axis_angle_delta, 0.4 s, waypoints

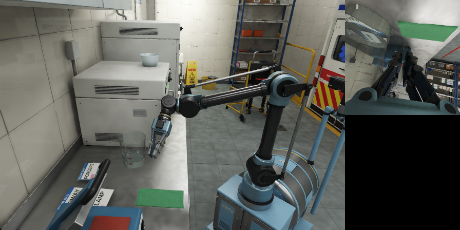R 801 -276 160, 70 37 -61, -49 87 -3, 9. Camera 1305 378 724, -62 -66 -42, -73 68 2

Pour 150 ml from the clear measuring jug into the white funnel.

position: 0.7 0.7 10.0; rotation: -0.06 -0.22 -0.97 4.8; gripper: 0.0
